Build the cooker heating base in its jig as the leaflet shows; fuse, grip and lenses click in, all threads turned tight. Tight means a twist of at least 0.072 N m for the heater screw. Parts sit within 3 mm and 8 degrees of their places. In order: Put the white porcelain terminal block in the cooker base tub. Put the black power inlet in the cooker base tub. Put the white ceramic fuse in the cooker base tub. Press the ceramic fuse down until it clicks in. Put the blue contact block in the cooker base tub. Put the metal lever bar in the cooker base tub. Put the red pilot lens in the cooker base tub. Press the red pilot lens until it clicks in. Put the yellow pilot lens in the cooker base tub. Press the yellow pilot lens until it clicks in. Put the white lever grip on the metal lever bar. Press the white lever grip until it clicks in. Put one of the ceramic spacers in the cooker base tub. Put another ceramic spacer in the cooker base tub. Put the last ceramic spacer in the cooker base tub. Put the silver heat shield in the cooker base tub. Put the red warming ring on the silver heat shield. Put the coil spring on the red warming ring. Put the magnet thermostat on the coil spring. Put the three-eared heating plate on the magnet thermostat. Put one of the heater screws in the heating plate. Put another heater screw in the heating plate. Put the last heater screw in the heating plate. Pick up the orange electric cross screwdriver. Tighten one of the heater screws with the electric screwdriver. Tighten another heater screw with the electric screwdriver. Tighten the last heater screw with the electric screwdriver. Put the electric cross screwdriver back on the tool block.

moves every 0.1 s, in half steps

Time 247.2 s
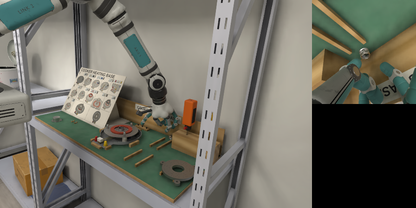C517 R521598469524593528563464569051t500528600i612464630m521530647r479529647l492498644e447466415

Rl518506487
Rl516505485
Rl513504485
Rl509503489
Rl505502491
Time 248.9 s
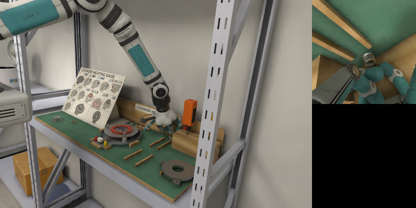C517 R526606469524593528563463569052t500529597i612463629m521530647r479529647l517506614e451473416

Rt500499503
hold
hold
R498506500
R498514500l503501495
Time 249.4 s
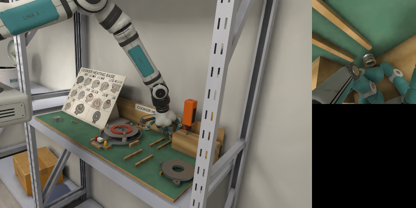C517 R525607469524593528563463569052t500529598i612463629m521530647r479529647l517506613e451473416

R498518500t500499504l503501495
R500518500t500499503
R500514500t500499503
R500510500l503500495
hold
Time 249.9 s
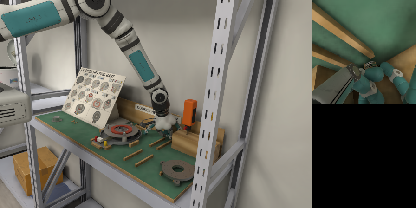C517 R526612470524593528562463569052t500529598i612463629m521530647r479529647l517506613e453477417

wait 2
Rt500499504l502501495
Rt500499503m498497501r502497501
Rt500499503
hold
Rm498496500r502497500
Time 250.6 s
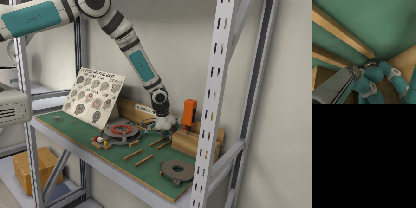C517 R526612470524593528562463569048t500530597i612463629m519527648r481527648l517506613e453477417

Rm497496500r503496500
Rm497496500l503500495
Rt500499504m496496499r503496499l503500495
Rm496495499r504496499
Rt500498503m495495498r505496499
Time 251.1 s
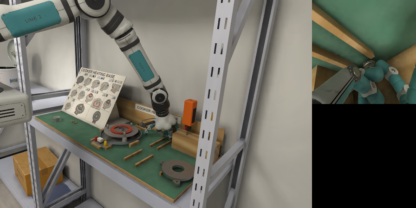C517 R526611470524593528562463569041t500530598i612463629m518522648r482522648l517506613e453477417

Rm493495497r506497498l503501495
Rm492496497r508497498
Rm491497497r509497497
Rt500499503m491497497
hold
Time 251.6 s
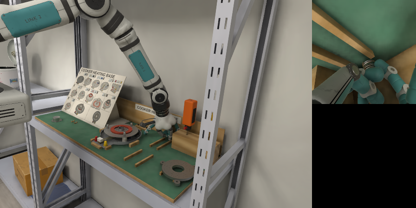C517 R526611470524593528562463569038t500529597i612463629m517519647r483520647l517506613e453477417

R498496498
R498490498
R498482496
R496476496
R496472496
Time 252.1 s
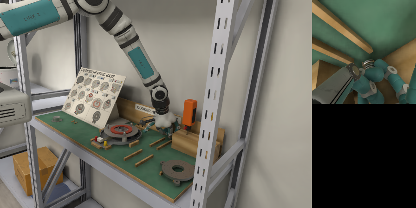C517 R525608469524593528563463568038t500529597i612463629m517519647r483520647l517506613e452474417

R496470496
R498480496
hold
hold
hold
hold
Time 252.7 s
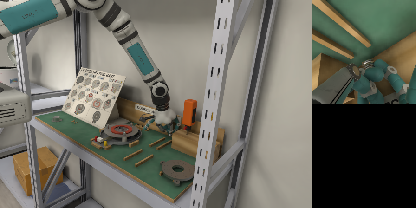C517 R525605469524593528562463569038t500529597i612463629m517519647r483520647l517506613e450472416

R484476495498486502500
R466458491496468502500
R441456485498452502500
R417468484498442502500
R401480484500436502500
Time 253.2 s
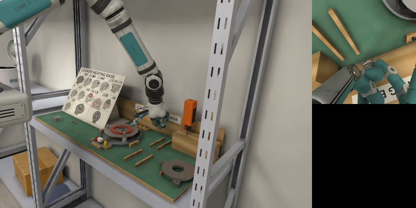C517 R510596467511594533532465588038t500529596i612463629m517519647r483520647l517506613e445463412

R388488487502434502500
R384494489504434500500
R384500493506436500500
R394506499508442500500
R410510506510450500500
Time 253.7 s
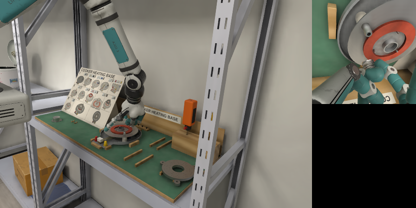C517 R480597466491592538480461590038t500529597i612463629m517519647r483520647l517506613e438455411

R432510509508462500500
R454510510506476500500
R472508507504486500500
hold
hold
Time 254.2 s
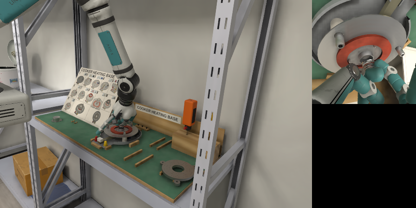C517 R471599468485590540465457584038t500529597i612463629m517519647r483520647l517506613e437455413

hold
hold
R500498500
hold
R500502498
R500504498
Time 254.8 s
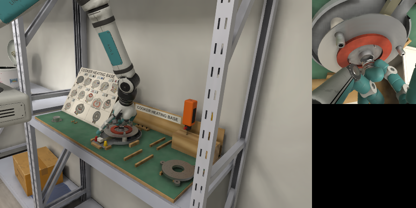C517 R471599469485590540466457584038t500529597i612463629m517519647r483520647l517506613e437455413

R500504498
R500502498
R498502498
R498502498
R498502498
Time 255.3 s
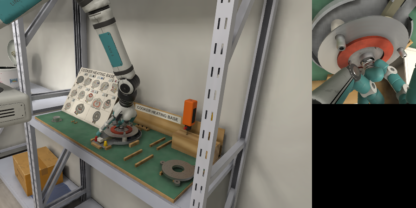C517 R471600469485590540466457584038t500529596i612463629m517519647r483520647l517506613e438456414

hold
hold
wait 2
R500500496
hold
R498502498
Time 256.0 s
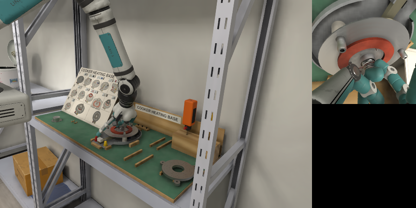C517 R471601468485590540466457584038t500529596i612463629m517519647r483520647l517506613e438456414

R498504498
hold
R500500498
hold
hold
Rt500499503m502503499r498503499
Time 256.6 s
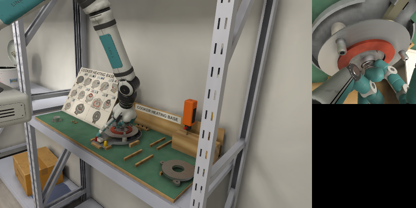C517 R471602468485590540466457584038t500529596i612463629m517519647r483520647l517506613e439457414

hold
hold
Rm501503499r499503499
Rm502504500r497504500
Rm503504501r496505501
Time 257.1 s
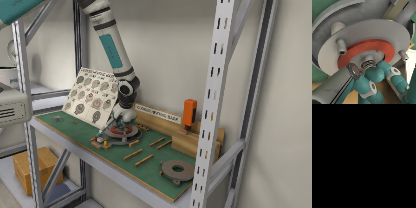C517 R471602468485590540466457584046t500529598i612463629m520524646r479525646l517506613e439457414

Rt500499504m503505501r497505501
Rt500499503m502505500r498505500
Rt500499503m502505500r498505500
Rm502505500
Rr499503500
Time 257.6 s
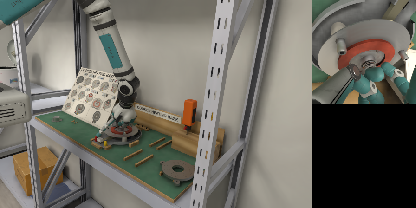C517 R471601468485590540466457584056t500529597i612463629m523531646r476532647l517506613e439457414

Rm501503500
Rl503500491
R500494498
R500488498l502500491
R498476498
R498466498
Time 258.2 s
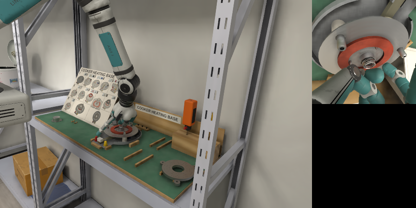C517 R471599468485590540466457584058t500530595i612463629m524533646r476533647l517506611e437455413

R498458498
R500456498
R500470498
hold
R500498498
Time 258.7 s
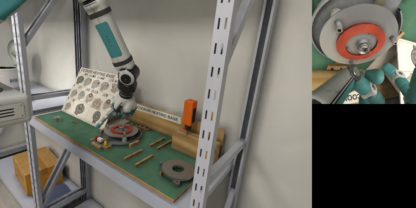C517 R471591468485590540466457584058t500530595i612463629m524533646r476533647l517506610e433451410

hold
hold
Rt500498505
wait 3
R466490508490512502500t500475534i443519522m494491500r507491500l469490531
R427480521482524503500t500447550i418527518l462487533
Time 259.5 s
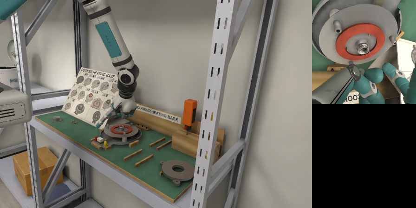C517 R469591469485591538469459586054t500527602i602467637m523531646r477532647l513503618e431449411

R398482534480528503500t500451542i427524509l464490526
R386490539480528503500t500465521l476494512
R382494543482526503500t500483506l488497505
R382496543484526501500l493498503
R384500541484526501500t500495501
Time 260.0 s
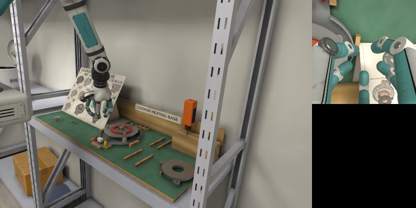C517 R439588480491597524493475597042t500473645i529491647m518524646r483524647l473491646e413443418

R384502543484524501500t500497501
R386504545486524501500
R386506545488524499500
R388510545488524499500
R388512547488522499500
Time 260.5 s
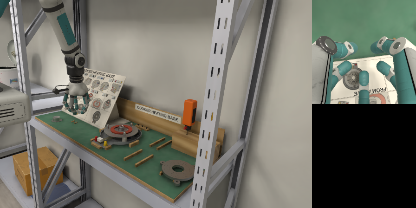C517 R409590493496599512514489598044t500470646i529491646m518524646r483524647l472491647e397445428

R390518549488522499500
R392522549488522499500
R400528550490520498500
R410532546492516498500
R430532537494512500500
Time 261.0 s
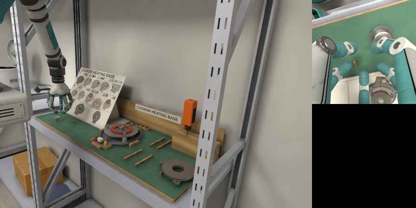C517 R381598507500600501531499595044t500470646i529491646m518524646r483524647l472491647e383456441

R453528528498510500500
R477516513
R492504502
hold
hold
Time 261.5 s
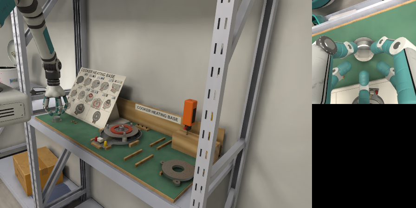C517 R374602511500600500535500594044t500470646i529491646m518524646r483524647l472491647e379461446

R502498498
hold
hold
R504498496
hold
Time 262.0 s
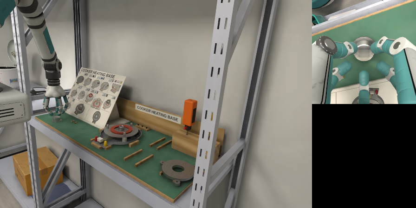C517 R374602511500600500535500594044t500470646i529491646m518524646r483524647l472491647e379461446

hold
hold
R498508498498500500500
R496520498
R498528498
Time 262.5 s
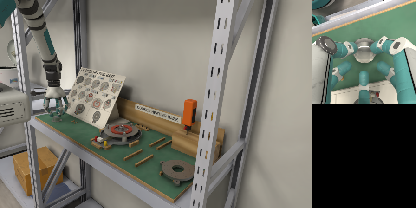C517 R374604511500600499535501594044t500470646i529491646m518524646r483524647l472491647e379463447

R500528498
R500520498
R500514496
R500506496
hold
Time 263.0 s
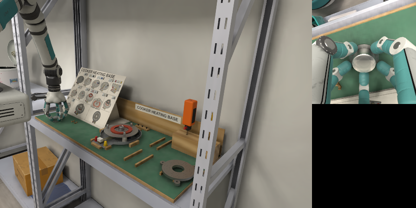C517 R374610511500600499535500594044t500470646i529491646m518524646r483524647l472491647e379466449

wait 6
Rt500503500i497501500m498498500r502497500l503501500
Rt500504500i495501500m497497500r503496500l505502500
Rt500504500m497497500r503496500l505502500
Rt500504500i495501500m497496500r503496500l505502500
Rt500504500i495502500m498496500r503496500l505502500
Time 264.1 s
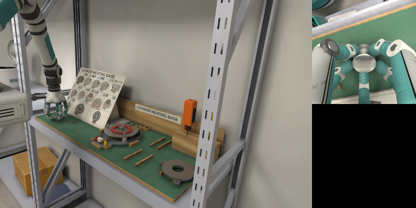C517 R374610511500600499535500594035t500475646i524492647m515521647r486520647l476492647e379466449

Rt500499500i499501500m500499500r501499499l501501499
R498498496t500503498i495502497m497496497r503495497l506502497
Rt500506497i490503495m494492495r506491495l510503495
R500498498t500509496i487504493m493490494r507489493l513504493
Rt500508497i488504494m493491495r507490494
Rl512504494
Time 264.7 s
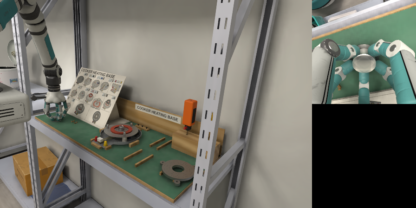C517 R374610511500600499535500594032t500476646i523492646m514519646r486519646l478493646e379466449

hold
hold
hold
R506476492
R521456487500498500500
R549444474500494500500
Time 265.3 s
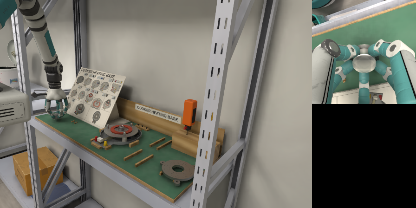C517 R377604510500600499534500594032t500476646i523492646m514519646r486519646l478493646e380463447

R578444461500492500500
R598452454500492500500
R606464453500492500500
R608474453500492500500
R608480455500490500500
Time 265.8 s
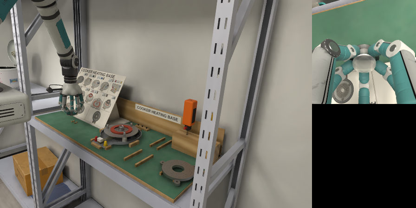C517 R404594497499600500527500596032t500476646i523492646m514519646r486519646l478493646e393451436

R610484453500490498500
R612488453500490498500
R612490455498492500500
R612492455498492500500
R612494455500490498500
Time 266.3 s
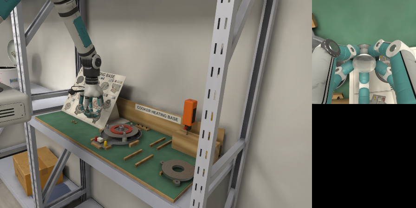C517 R434592485499600500518501598032t500476646i523492646m514519646r486519646l478493646e407448429

R612496455500490498500
R612498457500490498500
R610502459500490498500
R600504464500490498500
R585506470500490500500
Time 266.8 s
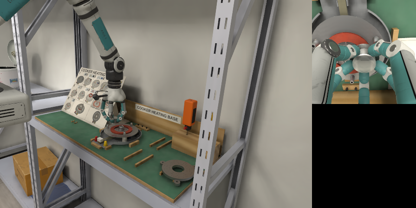C517 R463592474500600500508500600032t500476646i523492646m514519646r486519646l478493646e421451424

R559508483500492500500
R534510494500494498500
R514508497
R504500498500498498500t500508496r506491495l512503494
hold
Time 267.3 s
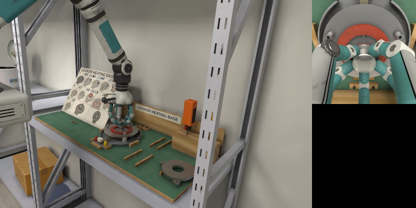C517 R469594473500600500504500600032t500476646i523492646m514520646r486519646l478493646e426454424

hold
hold
hold
R500502498498500500500
R502506498498500502500
R502506496
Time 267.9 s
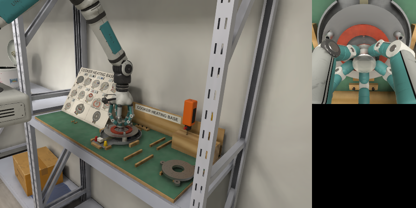C517 R470595473499600499504501600032t500476646i523492646m514520646r486519646l478493646e426454424

R500504496
R498502498
R500504498
R500504498
R500506498
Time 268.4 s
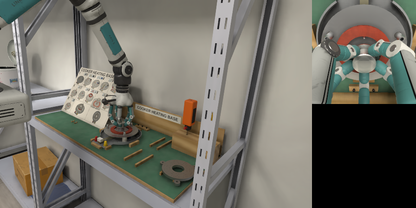C517 R470596473499600499504501600032t500476646i523492646m514520646r487519646l478493646e427455425

R500510498
R500514498m493492495r506491496l511503495
hold
Rt500508497m493492496r506491496l511504495
R500512496
hold
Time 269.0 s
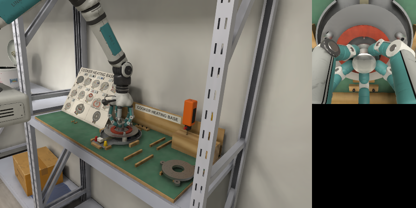C517 R470597473500600499504501600031t500475646i524491646m515519645r487518645l479492646e427455425

R500512496498500502500
R500506498496500504500
R500500498494500506500
R502496500492500508500
R502492500494500508500
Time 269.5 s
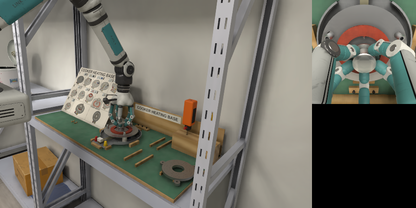C517 R470596473496600495504505600032t500476646i524492646m515519646r487519646l478493646e428457426

R500492498m493491495r507490495
R498494496498500502500
hold
hold
hold
hold
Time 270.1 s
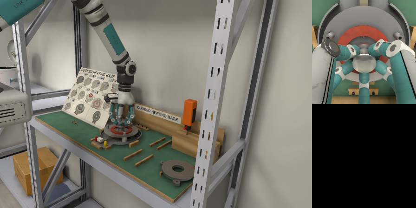C517 R470595473494600493504507600032t500476646i523492646m514519646r487519646l478493646e428457426

hold
R500500498t500507497i489504495r507489494
hold
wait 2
R500498496506500496500
R500498494508500492500
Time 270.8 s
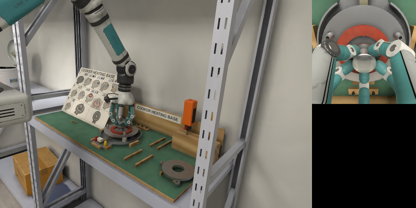C517 R470596473495600495504506600032t500476646i523492646m514519646r487519646l478493646e428457426

R498498494506500494500
hold
R500502498
R502504498
hold
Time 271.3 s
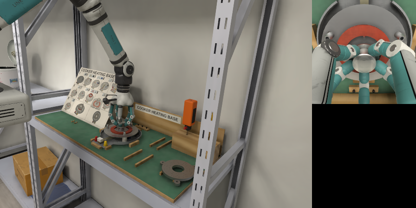C517 R470596473498600497504503600032t500476646i523492646m514519646r487519646l478493646e427456425

R502500498
R500498500
R498500500m492491494r508489493l512503494
R496500498
hold
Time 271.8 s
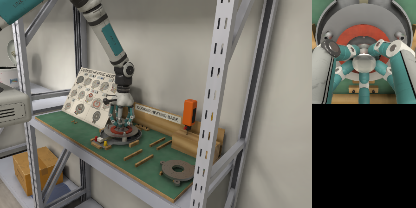C517 R470597473498600497504503600031t500476646i523492646m514519646r487519646l478492646e428456425

R498498496
R500498494
hold
R502500496
hold
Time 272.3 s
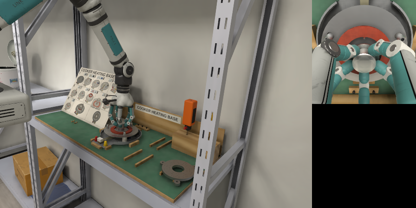C517 R470597473498600497504503600031t500476646i523492646m514519645r487519646l478492646e428456425

R502500498
R500504500
R498508498
R498506498
hold
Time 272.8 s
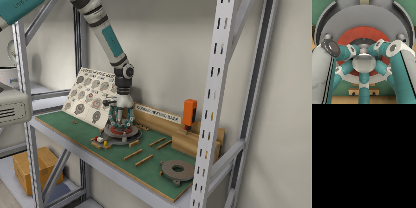C517 R470598473498600497504503600031t500476646i523492646m514519645r487518646l478492646e428457426

hold
Rt500505498i492503497m495493497r506492496l509503496
Rt500502499i497501499m498498499r502497499l503501499
Rt500499500i501500500m500501500r500501500l499500500
hold
Rt500499500m500500499r500500499
Rt500499500i501500500m500501500r499500500l499500500
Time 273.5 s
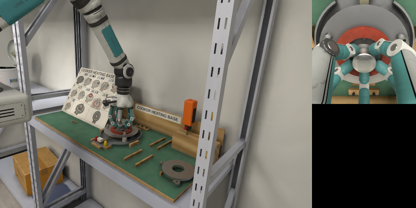C517 R470598473498600497504503600035t500474647i525491647m515520646r486520646l477492646e428457426

Rt500498500i502500500m501501500r499501500l498499500
Rm501501500
hold
R500494498r499502500l498500500
R500488498m500501501
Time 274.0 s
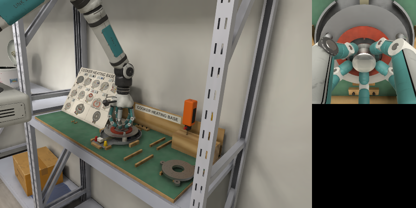C517 R470598473498600497504503600038t500472647i527491647m516522646r485521646l474491646e428457426

R500478498r499502500
R500470498
R500464496m500501500
R500462496
R500474498
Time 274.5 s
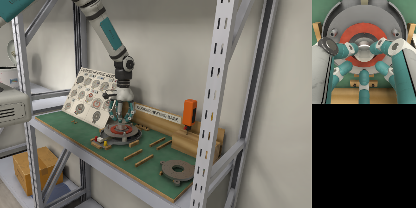C517 R470590473498600497504503600040t500472647i527491647m516523647r484523646l473491646e425453423

hold
R500498498
hold
R504496492t500498500i502500500m501501500r498502500l498499500
R521488469502506498500t500494500i505498500m503504500r496504500l495498500
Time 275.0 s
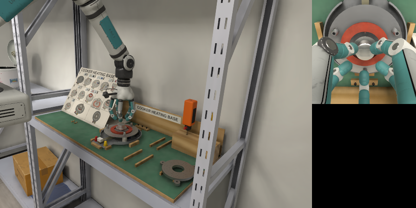C517 R471589472498600497504503600042t500471647i528491647m517524647r483524646l472491646e425452422

R545482444502512498500t500491500i508497500m505507500r495507500l492497500
R566484421502516498500t500490500i510497500m507509500r494508500l490497500
R576492407500516500500t500490500i511497500m507509500r493509500l489497500
R580498403500514500500t500489500i511496500m507509500r493510500l488497500
R582502406500512498500t500489500i511496500m507509500r493510500l488496500
